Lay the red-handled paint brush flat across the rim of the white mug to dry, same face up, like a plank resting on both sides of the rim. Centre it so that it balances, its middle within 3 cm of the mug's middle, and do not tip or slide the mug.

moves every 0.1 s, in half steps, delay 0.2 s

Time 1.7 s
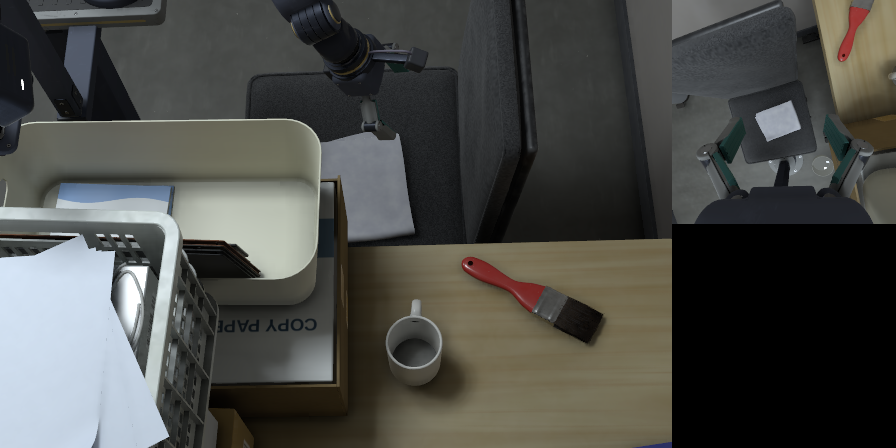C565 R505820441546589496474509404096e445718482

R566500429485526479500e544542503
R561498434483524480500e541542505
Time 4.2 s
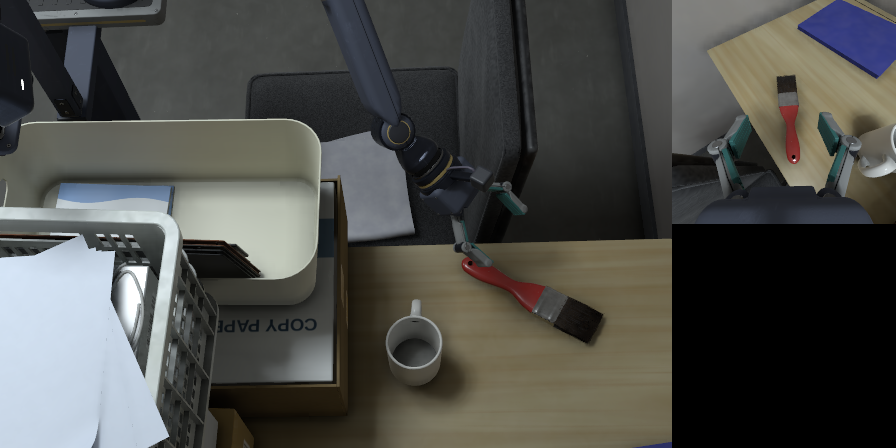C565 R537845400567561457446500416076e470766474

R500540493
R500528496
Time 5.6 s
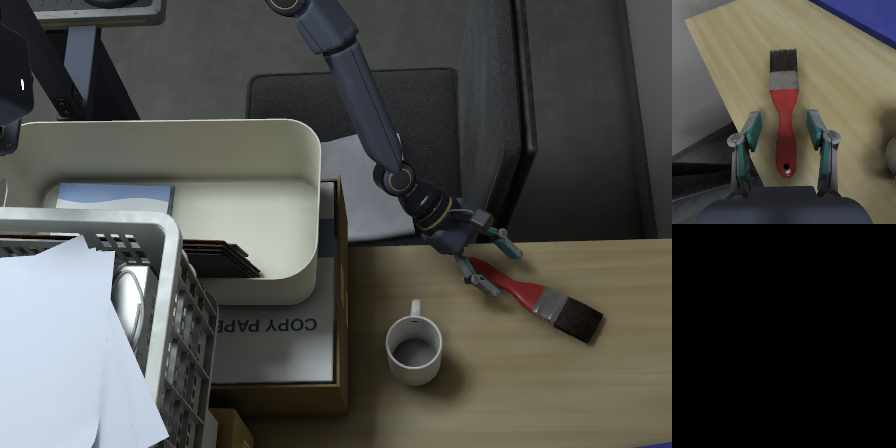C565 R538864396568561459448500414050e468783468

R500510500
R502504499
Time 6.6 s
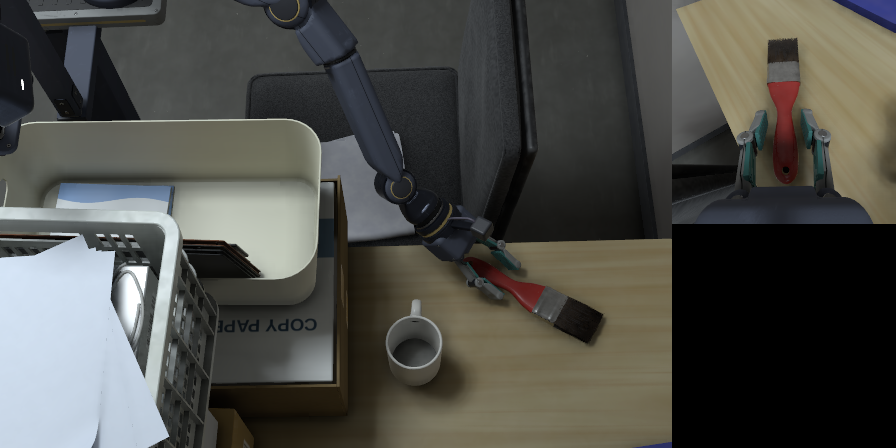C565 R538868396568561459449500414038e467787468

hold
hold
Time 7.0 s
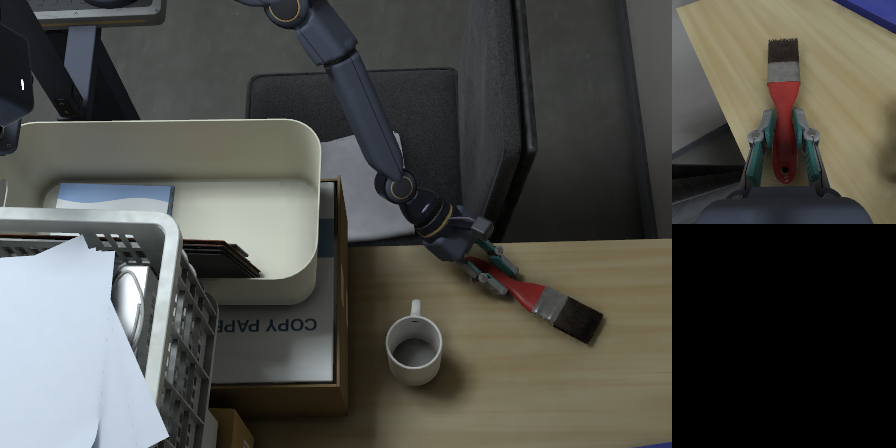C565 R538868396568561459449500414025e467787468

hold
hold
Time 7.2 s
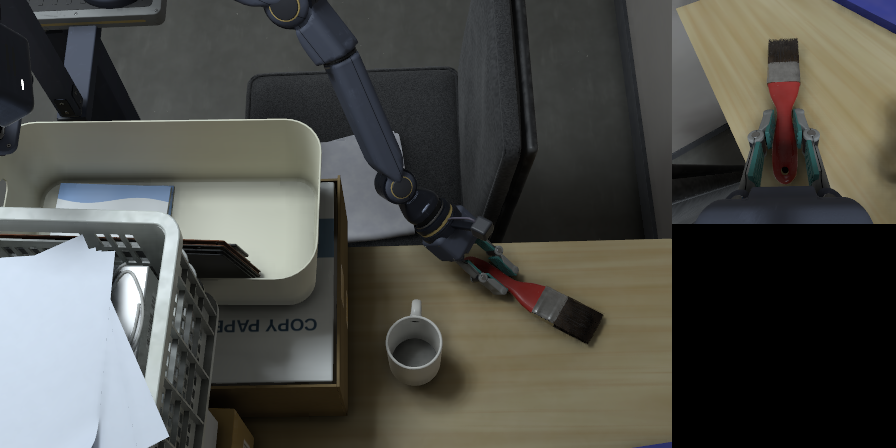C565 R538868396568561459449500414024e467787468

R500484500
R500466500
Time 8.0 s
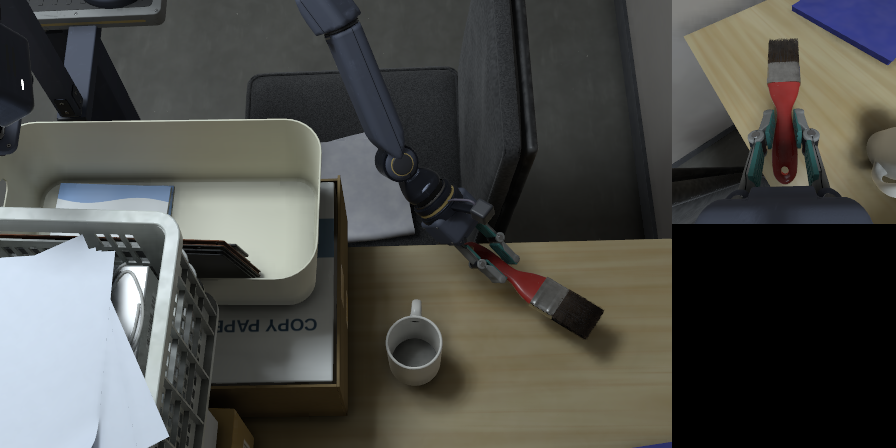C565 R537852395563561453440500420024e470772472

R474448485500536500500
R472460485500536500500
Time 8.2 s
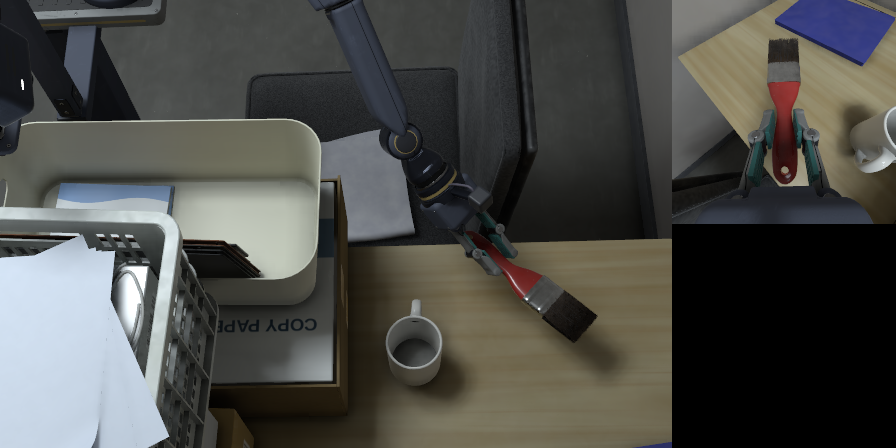C565 R535843394557561445431500428024e470764476

R466472483500536500500
R466480483499536498500
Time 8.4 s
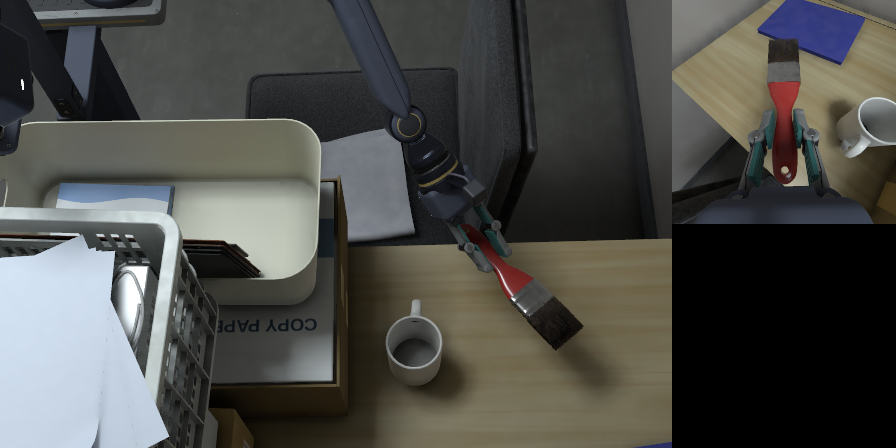C565 R531836392546562436419500441024e470758479

R463488483500536500500e499498503
R462496481498536501500e498498492
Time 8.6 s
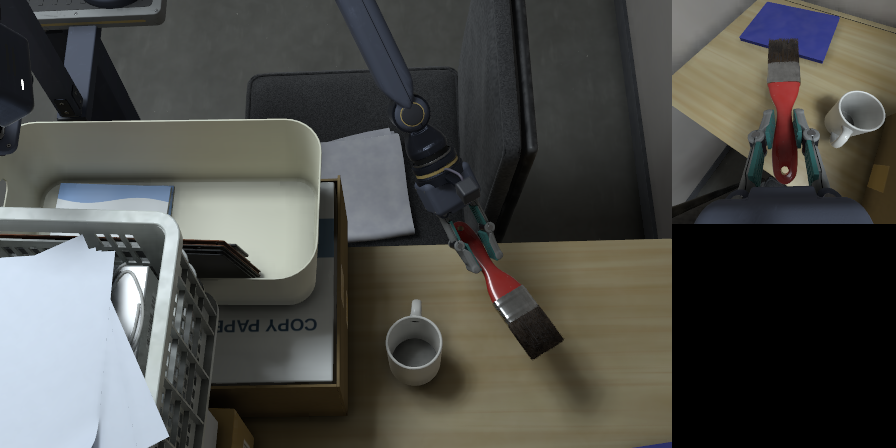C565 R528834391539562432413500450024e470757480

R462502481498534501500
R463506483500534500500
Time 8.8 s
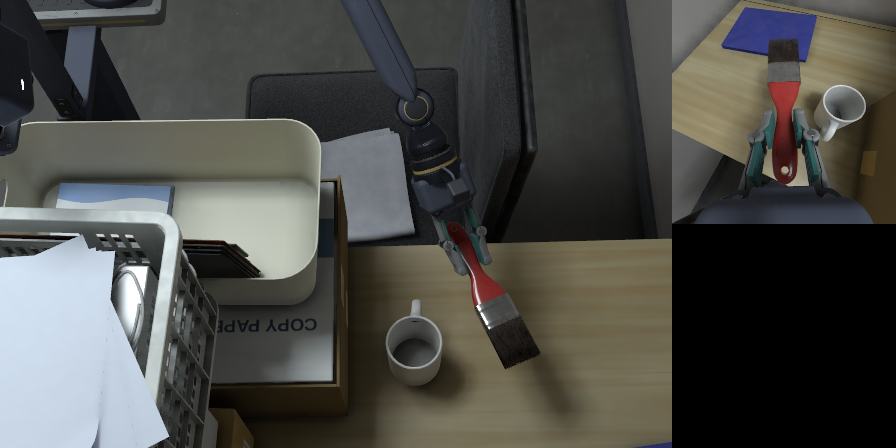C565 R523833389527562426406500466024e470757480

R466510486500530500500
R472510489500524500500
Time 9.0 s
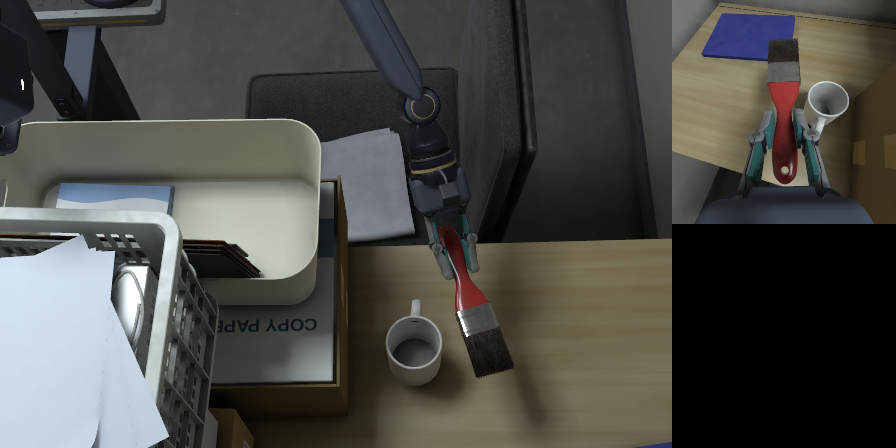C565 R520833387519561423403500475024e469757479

R480508491500516500500e498508485
R487506494500512500500e496504486
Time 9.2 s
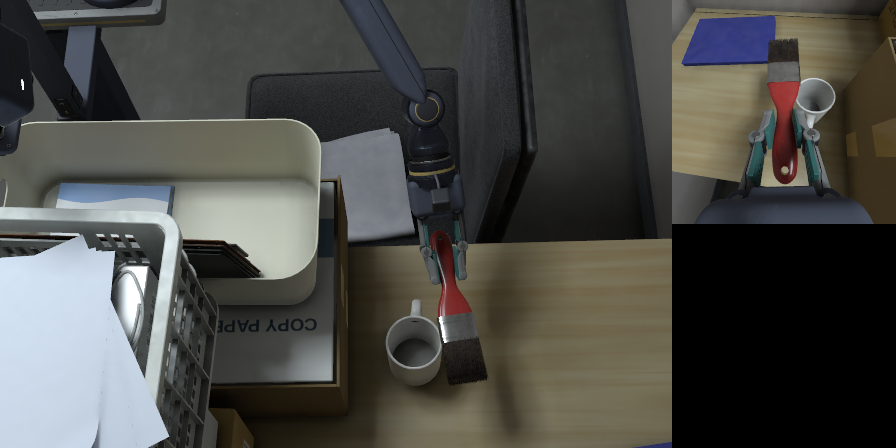C565 R516834386510562422401500487024e469759478

R493502497e499502494
Re499502498
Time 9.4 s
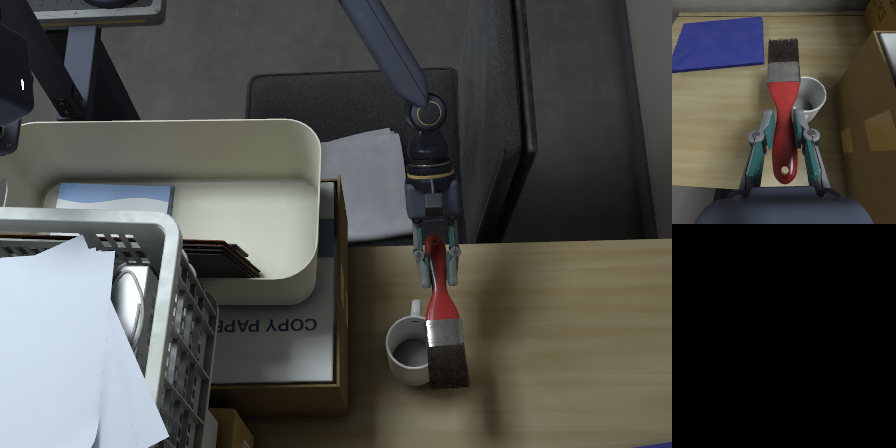C565 R513835384504562421400500495024e469760476

hold
hold
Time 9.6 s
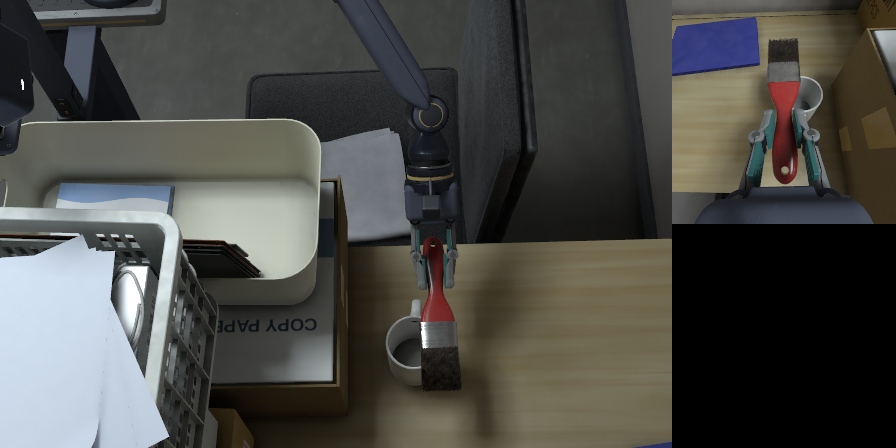C565 R513835384502562421400500497024e469760476

R490502492
R479508485
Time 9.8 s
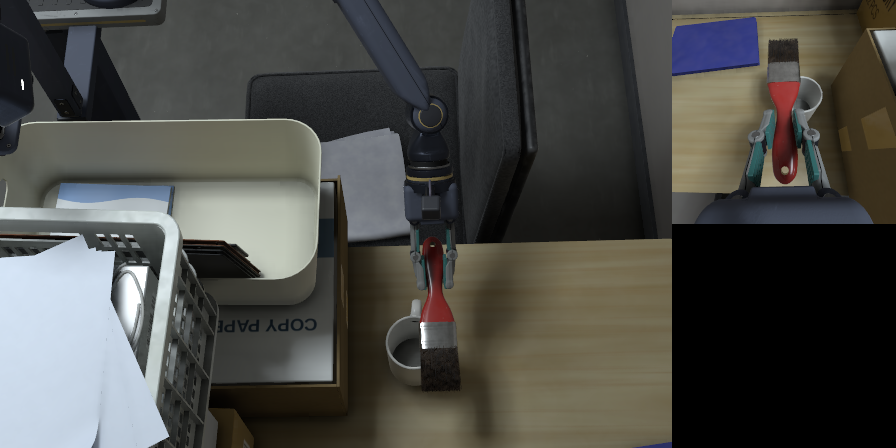C565 R513835384502562421400500497024e469760476

R469518479498500501500
R468526478
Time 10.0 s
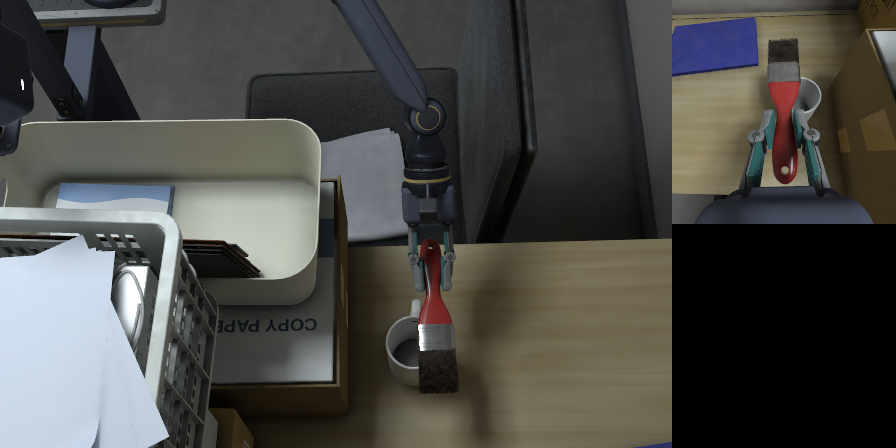C565 R511836383502562421400500497024e469760475

R476532484
R489530493
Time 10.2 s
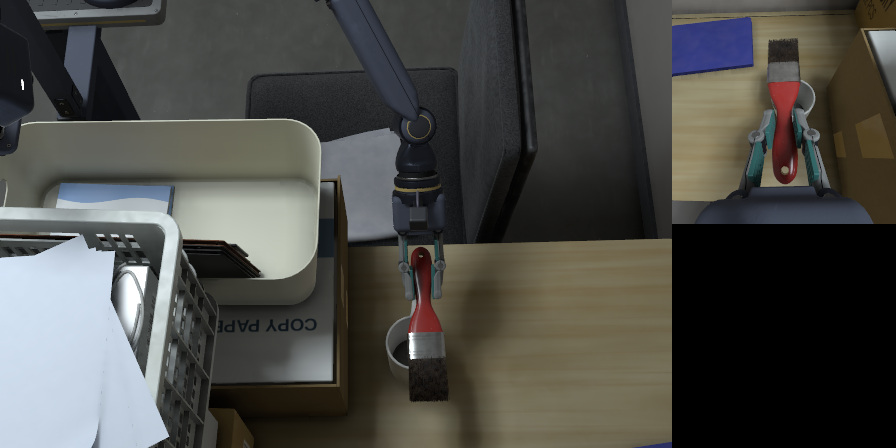C565 R507838381502561421400500497024e469761475

R496522498
R500512500
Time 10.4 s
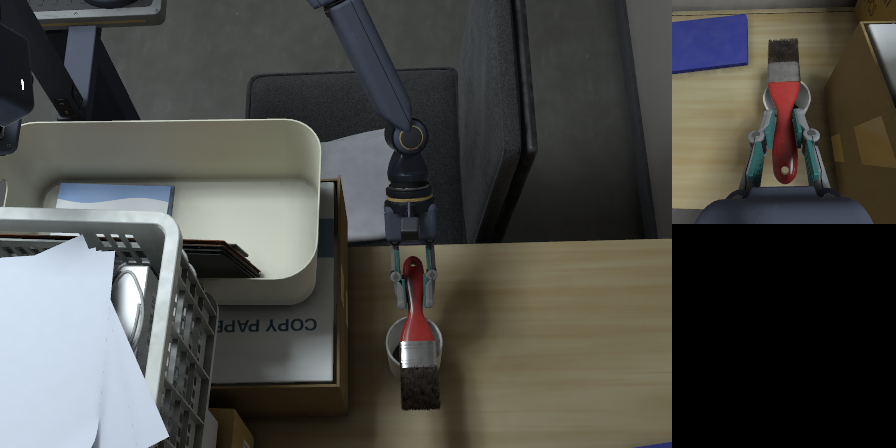C565 R505842379502561421400500497024e469763474

hold
hold
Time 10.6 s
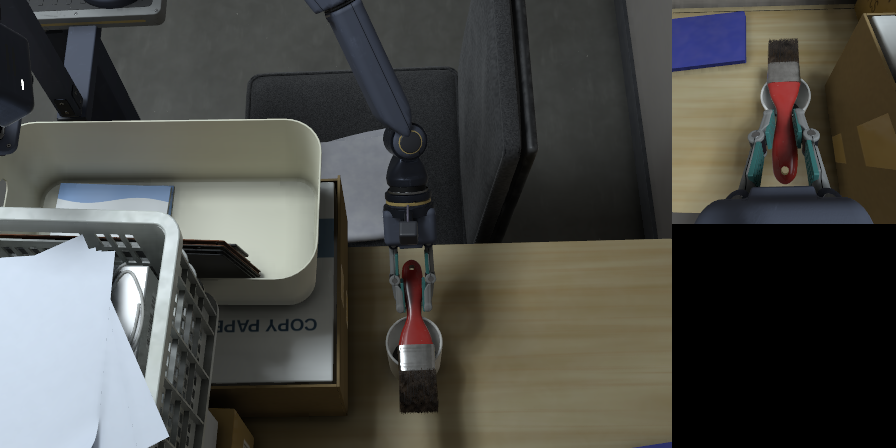C565 R505844379502561421400499497024e469765474

hold
R500500500500500500522
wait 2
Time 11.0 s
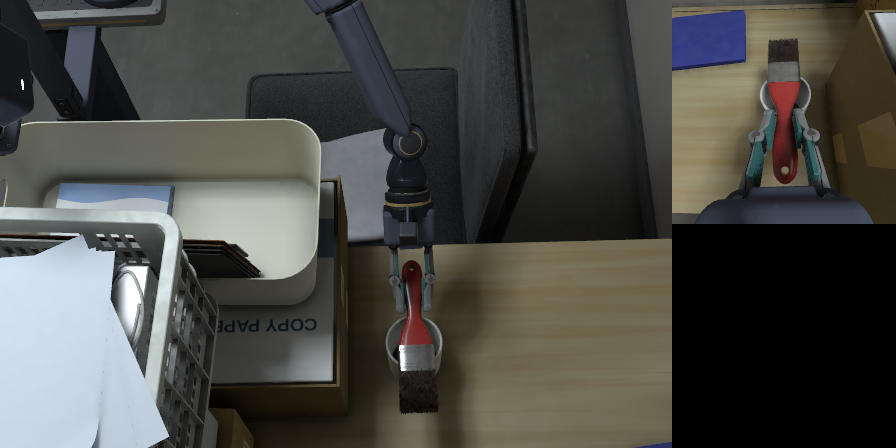C565 R505844379502561421400499497024e469766474

hold
hold
hold
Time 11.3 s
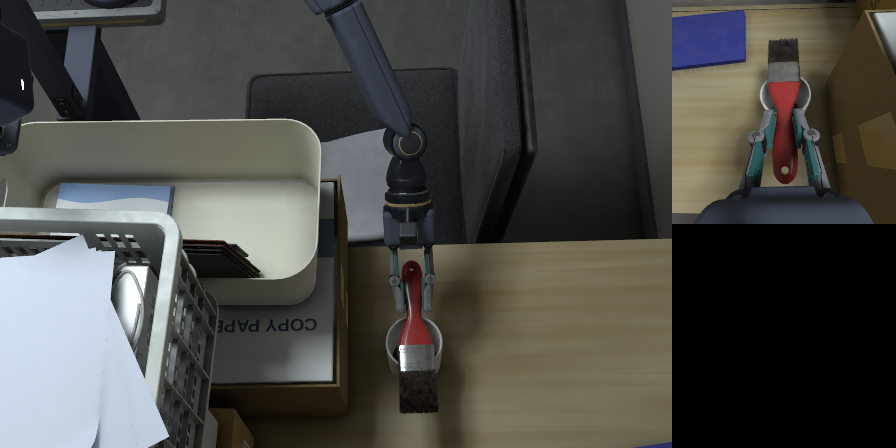C565 R505844379502561421400499497024e469766474

hold
hold
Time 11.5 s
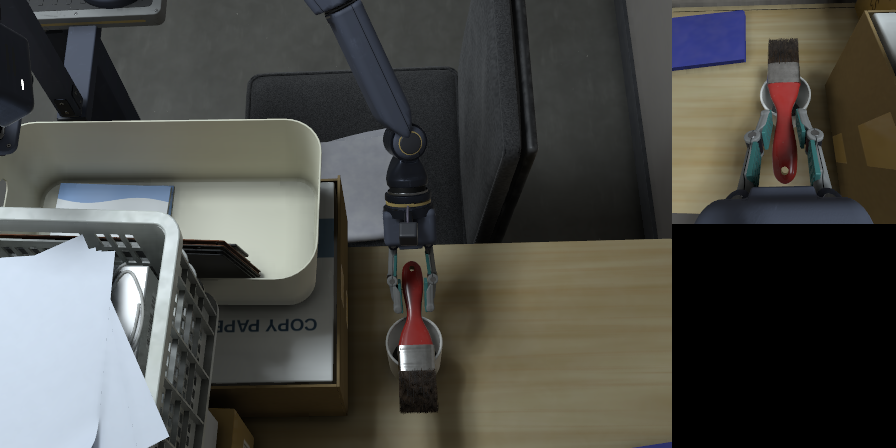C565 R505844379502561421400500497035e469766474

hold
hold
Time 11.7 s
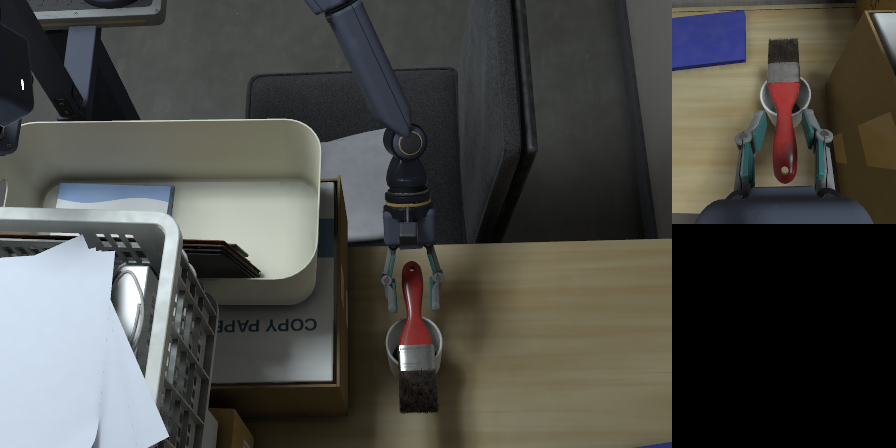C565 R505844379502561421400500497046e469766474

R500494500500500500508
R502484503
R504470510500500500527
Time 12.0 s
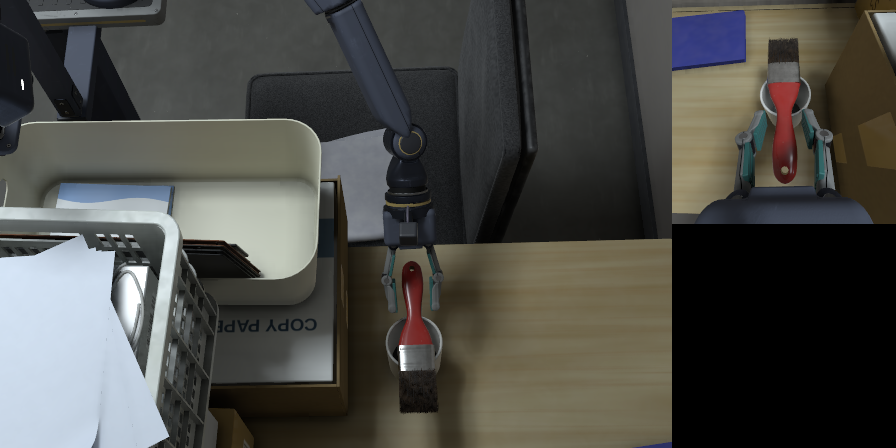C565 R505844379502561421400499497046e469766474

R505456516
R510444527500500500540
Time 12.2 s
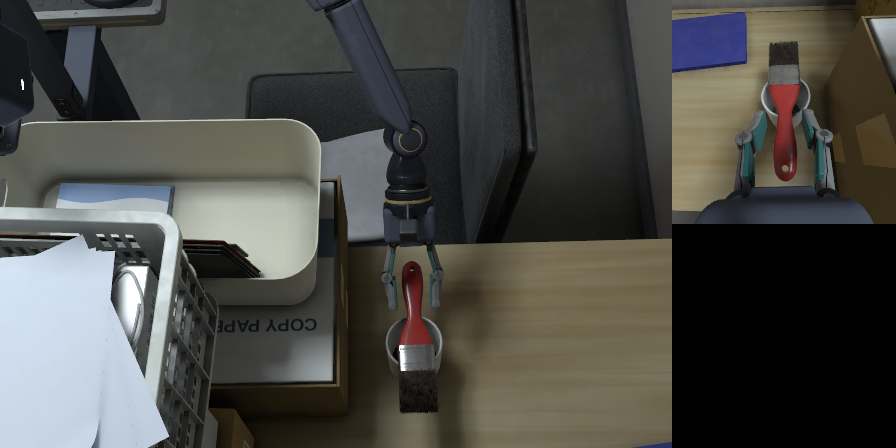C565 R505841380502561421400500497046e469762475

R514436538500500500540
R516440544500500500538
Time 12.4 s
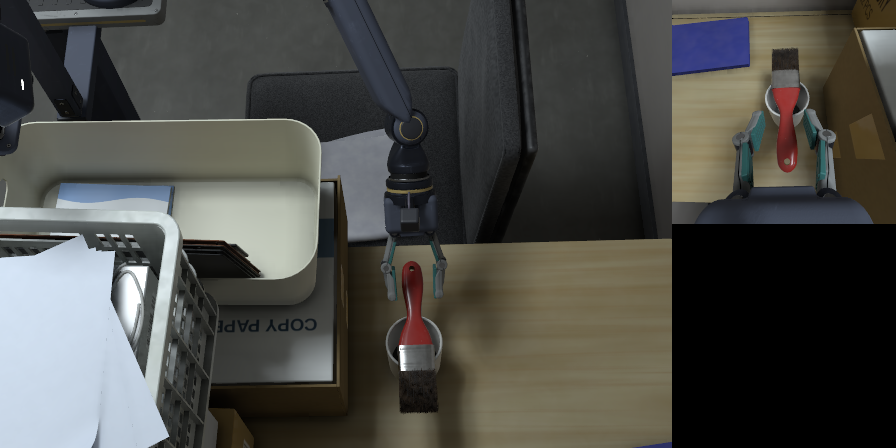C565 R506836382502561421400500497054e469760476

R516452544
R515464540
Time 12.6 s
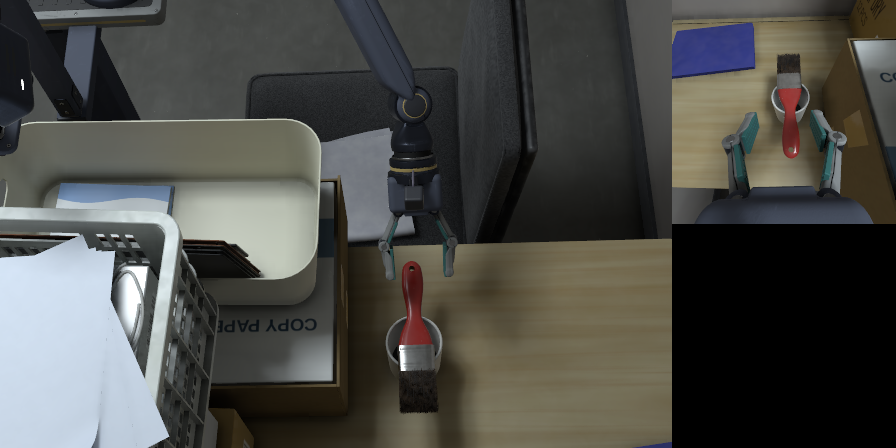C565 R508828388503561421400500496075e468751481

R510474531
R508484521
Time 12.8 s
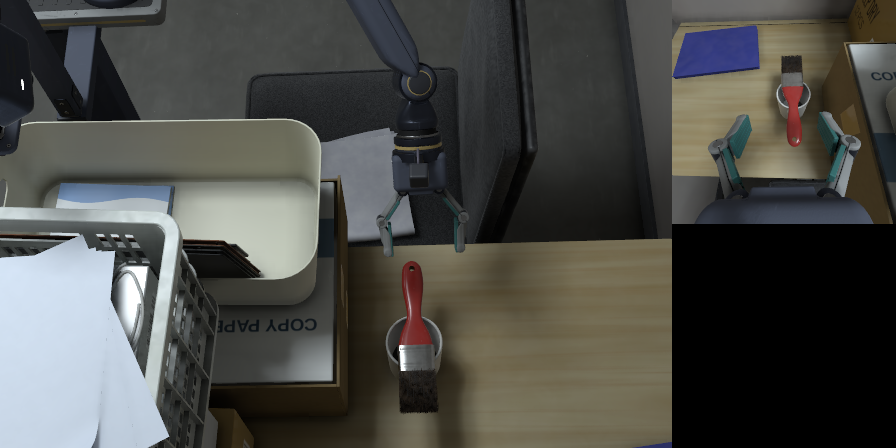C565 R509824391503561421400500496088e468749483

R504494510
hold
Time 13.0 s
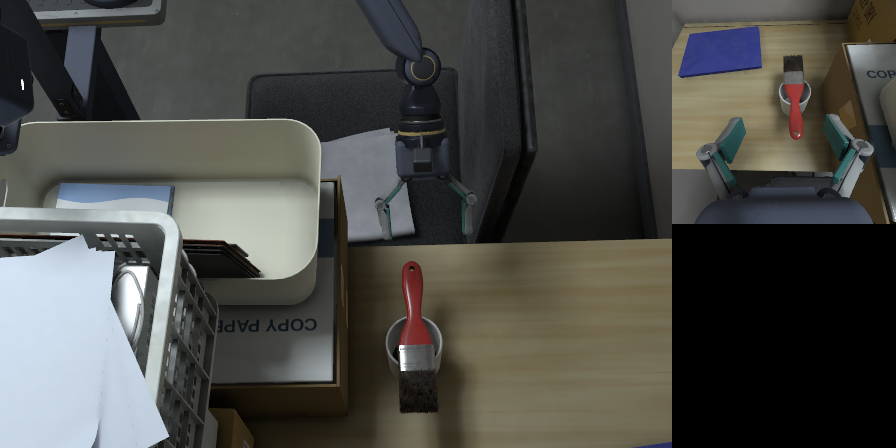C565 R510821395503561421400500496096e467746485

hold
hold
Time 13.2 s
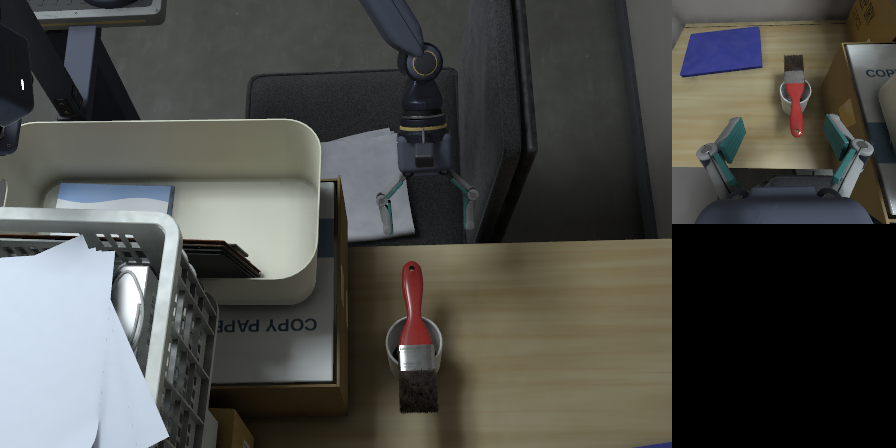C565 R511821395503561421400500497096e467745486

hold
hold
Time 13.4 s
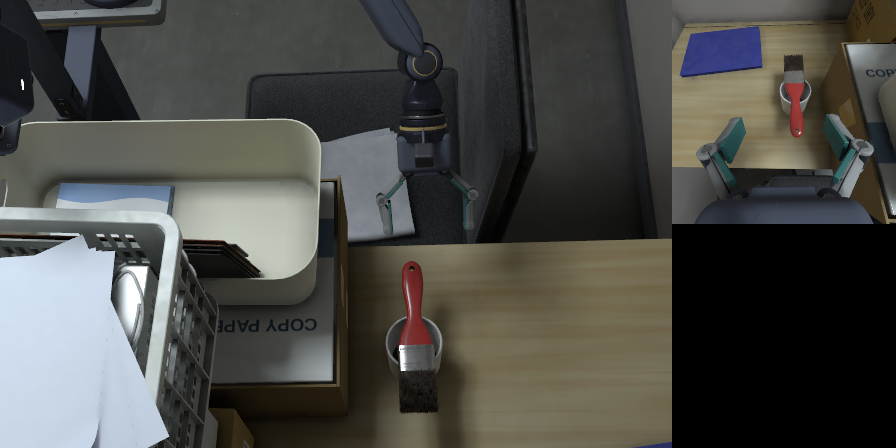C565 R511821395503561421400500497096e467745486

hold
hold
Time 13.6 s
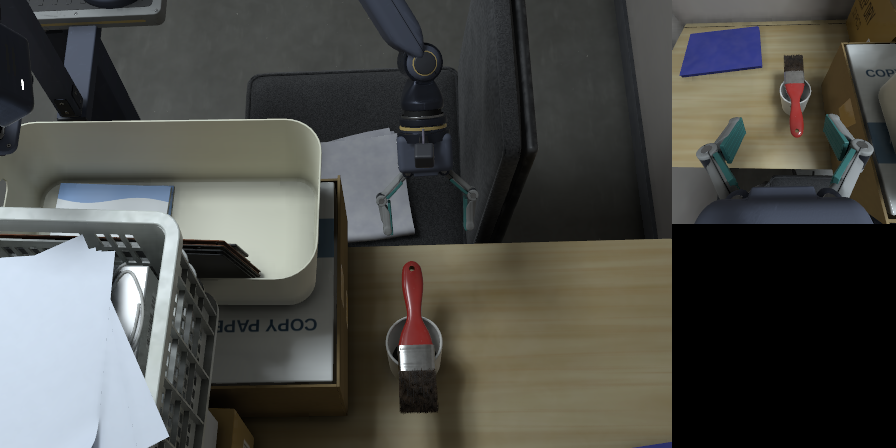C565 R511821395503561421400500497096e467745486

hold
hold
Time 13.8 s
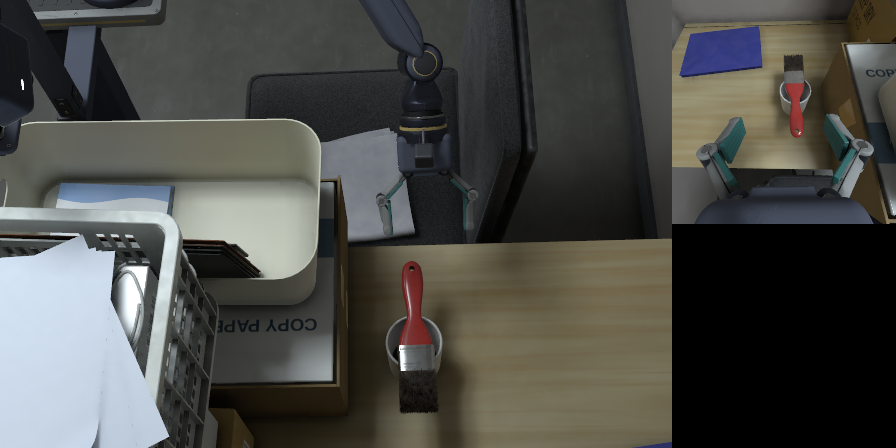C565 R511821395503561421400500497096e467745486

hold
hold
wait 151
done
